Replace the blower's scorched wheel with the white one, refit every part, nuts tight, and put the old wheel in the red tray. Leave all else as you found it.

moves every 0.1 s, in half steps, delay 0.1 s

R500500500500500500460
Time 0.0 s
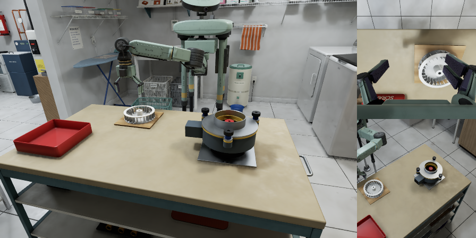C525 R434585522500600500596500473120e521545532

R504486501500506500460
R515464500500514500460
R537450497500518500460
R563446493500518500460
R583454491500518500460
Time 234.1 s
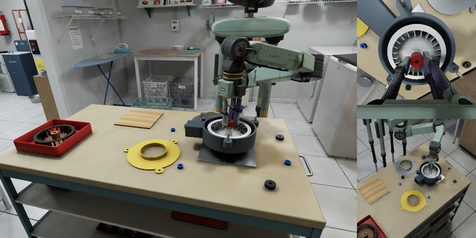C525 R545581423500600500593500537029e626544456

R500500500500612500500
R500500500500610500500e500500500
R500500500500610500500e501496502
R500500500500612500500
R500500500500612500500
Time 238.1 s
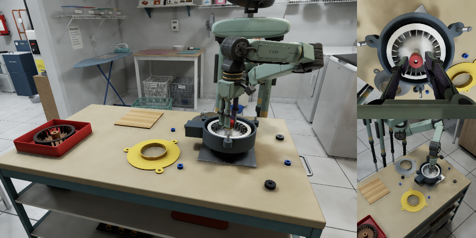C525 R545581423500600499428500431039e626536460

R500500500500416500500
R500500500500462500500
hold
hold
hold
R500500500500500500500
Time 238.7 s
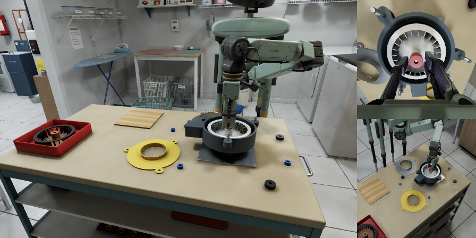C525 R545581423500600500468500405039e626534461

hold
hold
R498500501500500500480
hold
hold
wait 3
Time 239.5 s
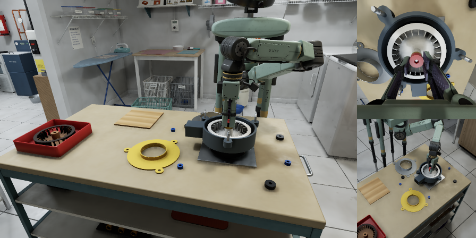C525 R545581423500600500468500405030e626534461

hold
hold
R499500498500510500500
R499500498500550500500
R499500498500590500500
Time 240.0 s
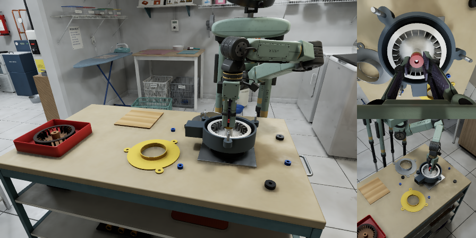C525 R545581423500600500466500406030e626534460

R499500498500610500500
R499500498501612502500e500542479
R497500499501612502500
R497500499498614501500e496526489
R497500499498612501500e499506498
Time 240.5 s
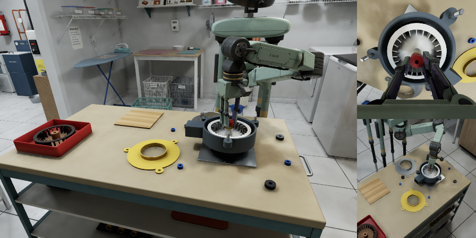C525 R545581423500600500404500473029e626543456

R497500499500614500500
R497500499501612502500e501496502
R497500499501612502500
R497500499498612501500e501496502
R496500501500612500500e501496502
